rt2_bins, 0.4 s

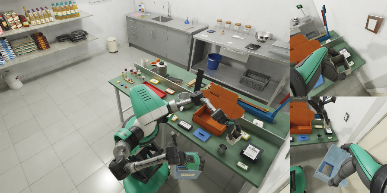R 511 -144 1248, -21 20 -96, 71 70 0, 96, tips 16 -20 119, 21 112 121, 4 110 124, -12 110 120, -28 105 102. L 616 255 1169, 41 -10 -91, -24 -97 0, 60, tips 16 -8 125, 23 -84 126, 6 -84 125, -10 -43 56, -22 -42 51. Base. Camera 685 -619 2076, -54 55 -63, 73 68 -3

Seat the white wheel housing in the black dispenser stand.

0 128 128 128 128 128 128 0 128 127 128 128 128 128 128 128 128 128 128 128 128 128 128 128 128 128 128 128 128 134 128 127 127 128 128 128 128 128 128 128 128 128 128 128 128 54 99 116
